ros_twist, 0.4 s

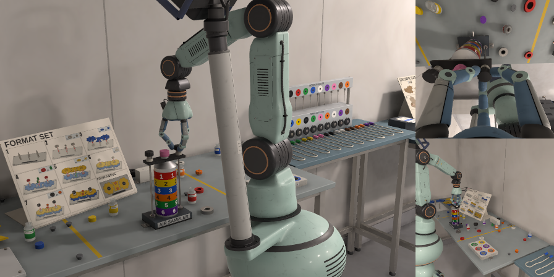R 287 29 1091, 0 2 -100, -73 -68 -2, 20, tips 0 -18 145, 13 11 144, -18 5 145. Base. Camera -763 1106 1539, 63 -73 -27, -76 -65 -2

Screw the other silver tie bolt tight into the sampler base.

twist: {linear: {x: -0.001, y: 0.000, z: -0.001}, angular: {x: 0.00, y: 0.00, z: 0.18}}
gripper: {position: 0.026}
thumb: {thumb_x: -0.003, thumb_y: -0.070, thumb_z: 0.037}
index: {index_x: 0.085, index_y: 0.035, index_z: 0.057}
middle: {middle_x: -0.078, middle_y: 0.060, middle_z: 0.060}
cmd_vel: {linear: {x: 0.000, y: 0.000}, angular: {z: 0.000}}
